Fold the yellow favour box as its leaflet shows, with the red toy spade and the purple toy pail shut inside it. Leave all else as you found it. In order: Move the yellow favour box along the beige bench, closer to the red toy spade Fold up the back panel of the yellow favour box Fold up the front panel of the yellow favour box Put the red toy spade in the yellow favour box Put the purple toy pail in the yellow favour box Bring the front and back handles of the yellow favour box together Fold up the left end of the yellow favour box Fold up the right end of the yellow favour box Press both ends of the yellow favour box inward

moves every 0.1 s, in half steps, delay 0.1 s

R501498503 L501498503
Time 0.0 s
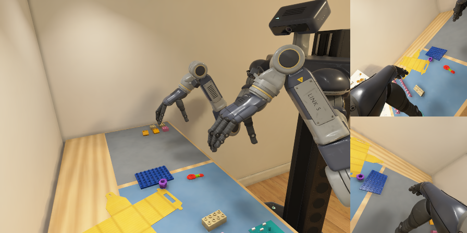C519 R495578460500600500401500489096t515488623i521606624m504606625r487607622l472604602e557592476 L538565379500600500599500512096t515512623i521394624m504394625r487393622l472396602e596574345

Lm500502500
Li498500500m500519499r500511501l500502501
Li496500500m500544485r500542494l502524507
R504500502 Li495500500m501556462r502564467l506554496
Lm502542456r503552448l507562468
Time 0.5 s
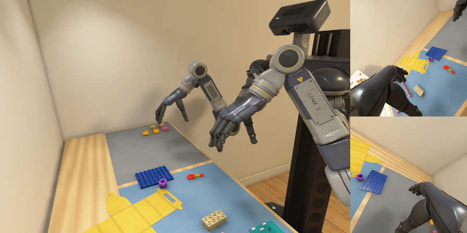C519 R495578460500600500401500489096t515488623i521606624m504606625r487607622l472604602e557592476 L538565379500600501599500512087t515512623i518395624m504426618r487421620l473410608e596574345

Li498500500m502519468r502525453l504539454
Ll502512462
Lm501502493
Lm500500495r500499497
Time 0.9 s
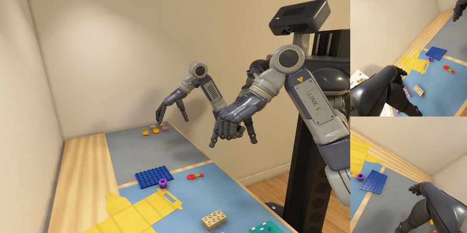C519 R495578460500600500401500489096t515488623i521606624m504606625r487607622l472604602e557592476 L538565379500600501599500512072t515512623i516395624m506456579r490460568l478461563e596574345

Rm500498500 Lr500500498l500500498
Ri498500500m500481499r500489501l500498501 Lr500499499
Ri496500500m500456485r500458494l502476507
Ri495500500m502444462r502436467l506446496
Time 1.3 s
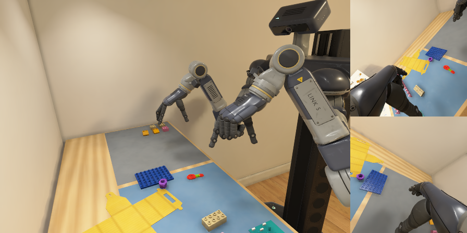C519 R495578460500600500401500489096t515488623i520606624m504595625r487600622l472603603e557592476 L538565379500600501599500512072t515512623i516395624m506456574r490460566l478461560e596574345

Rm502458456r503448447l507438468
Ri498500500m502481468r502475456l504461454
Rl502488462
Rm500499493
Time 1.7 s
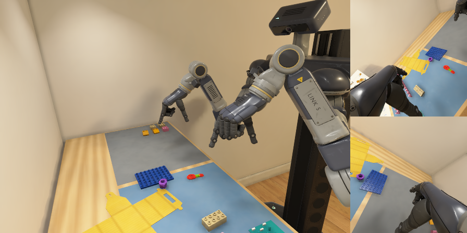C519 R495578460500600500401500489071t515488623i516604624m506544580r490540572l478538570e557592476 L538565379500600501599500512072t515512623i516395624m506456574r490460566l478461560e596574345

Rm500500495r500501495l501500494
R501496503r500500498l500500498 L504496502
R501488503r500500498e500488500 L504488502e500490500
R501476503r500500498e500476500 L501476503e500478500
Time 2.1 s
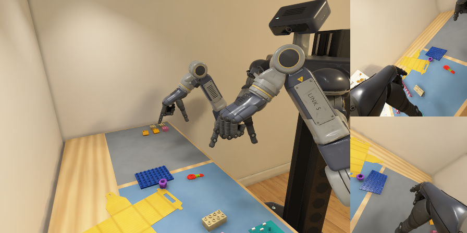C519 R495577460500600500401500489072t515488623i516605624m506544574r490540568l479539560e557592476 L538565379500600501599500512072t515512623i516395624m506456574r490460566l478461560e596574345

R502466501r500500498e502466501 L501466503e500468500
R504458502e500460500 L503456503e500460500
R504448502r500501499e496452498 L503448503e496452500
R501446503e495450498 L501446503e496452500
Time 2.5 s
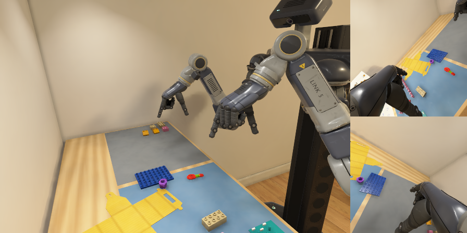C519 R495569459500600500401500489072t515488623i516605624m506544574r490540567l478539560e557585476 L538557379500600501599500512072t515512623i516395624m506456574r490460566l478461560e596567345

R501454503e498456499 L502454501e498456499
R501460503e500460500 L502458501e500460500
R503458503e500460500 L503458503e500460500
R503456503e499458502 L503456503e500460500
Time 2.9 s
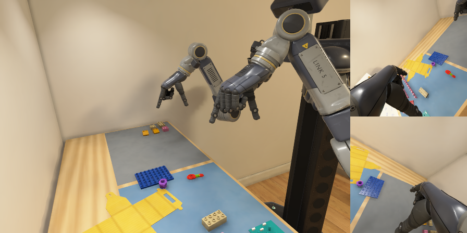C519 R495559459500600500401500489072t515488623i516605624m506544574r490540566l478539560e556575475 L538546379500600501599500512072t515512623i516395624m506456574r490460566l478461560e596556345

R501456503e499458502 L503456503e500460500
R502458501e500458500 L501456503e500460500
R502458501e500458500 L501458503e500460500
R503456503e500458500 L502458501e500460500
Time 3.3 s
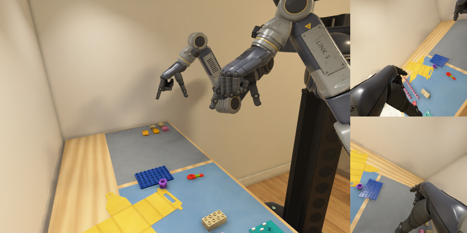C519 R495550459500600500401500489072t515488623i516605624m506544574r490540566l478539560e556565475 L538537379500600501599500512072t515512623i516395624m506456574r490460566l478461560e596547345

R503458503e500458500 L504458502e500460500
R503460503e500460500 L503458503e500462500
R502462501e502462501 L503460503e500462500
R501458503e500460500 L501458503e500460500
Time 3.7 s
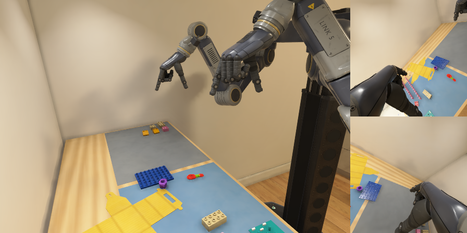C519 R495541460500600500401500489072t515488623i516605624m506544574r490540566l478539560e556556475 L538528379500600501599500512072t515512623i516395624m506456574r490460566l478461560e596538345

R501458503e500458500 L501458503e500460500
R503458503e500458500 L503456503e499460502
R504462502e502462501 L503460503e502464501
R504470502e505468502 L504470502e505472502
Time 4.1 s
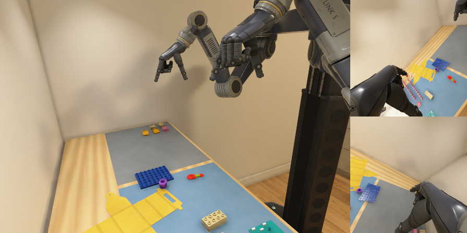C519 R495533460500600500401500489072t515488623i516605624m506544574r490540566l478539560e557547475 L538520379500600501599500512072t515512623i516395624m506456574r490460566l478461560e596529345

R501480503e503480503 L502482501e504484502
R501492503 L501492503
hold
hold
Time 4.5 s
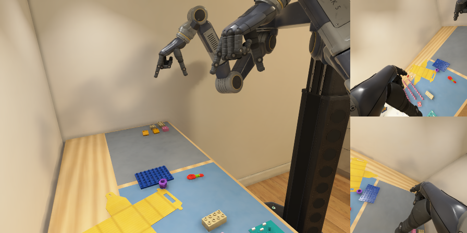C519 R495529459500600500401500489072t515488623i516605624m506544574r490540566l478539560e557543476 L538516379500600501599500512072t515512623i516395624m506456574r490460566l478461560e596525345

hold
hold
B500500501
B503500509
B508500523
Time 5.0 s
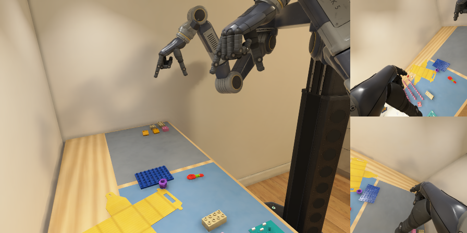C519 R495528459500600500401500489072t515488623i516605624m506544574r490540566l478539560e557543476 L538516379500600501599500512072t515512623i516395624m506456574r490460566l478461560e596525345

B512501537
B516501550
B520502560
B522502567
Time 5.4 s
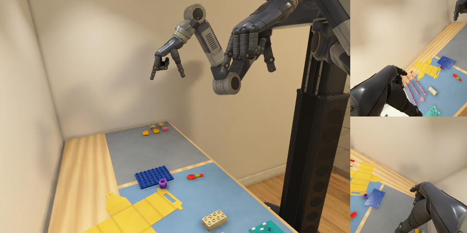C519 R492528444500600500402500478072t515488623i516605624m506544574r490540566l478539560e552543467 L543516369500600500598500522072t515512623i516395624m506456574r490460566l478461560e605525341

B523502570
B523502571
B522502568
B520501561
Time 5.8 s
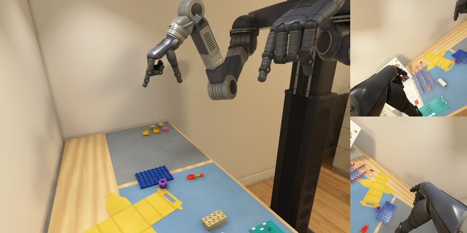C519 R490528413500600500409500458072t515488623i516605624m506544574r490540566l478539560e544543448 L557516350500600501591500542072t515512623i516395624m506456574r490460566l478461560e623525336

B517501551
B512501539
B508501525
hold
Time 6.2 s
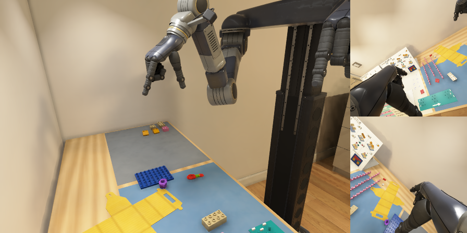C519 R494529389500600501417500444072t515488623i516605624m506544574r490540566l478539560e542543433 L569516338500600501583500556072t515512623i516395624m506456574r490460566l478461560e637525335

hold
hold
hold
hold
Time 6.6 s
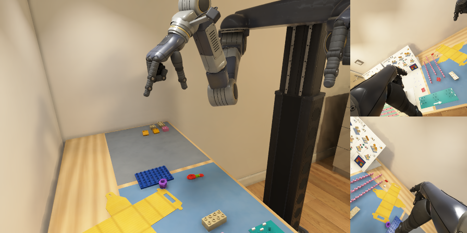C519 R494528387500600500418500443072t515488623i516605624m506544574r490540566l478539560e541543431 L571516337500600501582500557072t515512623i516395624m506456574r490460566l478461560e638524335

hold
hold
hold
hold
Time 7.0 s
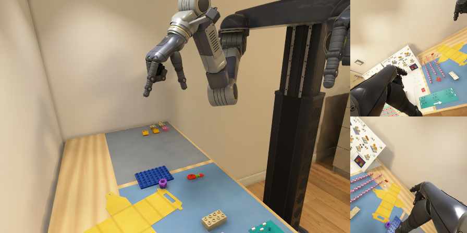C519 R494528387500600500418500443072t515488623i516605624m506544574r490540566l478539560e541543431 L571516337500600501582500557072t515512623i516395624m506456574r490460566l478461560e638525335

R472536509502498501500t500508501i499492501 L484524535503514497500t500492501i500508501e514500502
R444572512503498503500t500512501i499489501 L468552565508526497500t500488501i500511501e523498506
R432586515505498504500t500513501i500488501 L461562577511530496500t500487501i500512501e529492504
R433586516505496504500t500511498i500487492 L460562578511532496500t500488500i500513500e523488502
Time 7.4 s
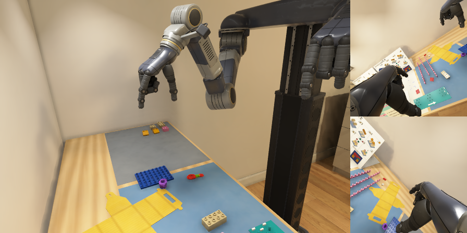C519 R486539388499600502419500442058t515497624i515596625m506544574r490540566l478539560e540547435 L566523345502600504588496547058t515503624i516404625m506456574r490460566l478461560e641524335

R434586514505496504500t500511492i500487487 L464562578511532496500t500487500i500514500e499506502
R437584513505498504500t501514483i501487483 L465562576512532497500t500487500i500513500e472530503
R437584513505498504500i501490489 L462562577512532497500t500487500i500513500e459540503
R435584512502496505500t501510489i501497495 L462560577511530496500t500489500i500512500
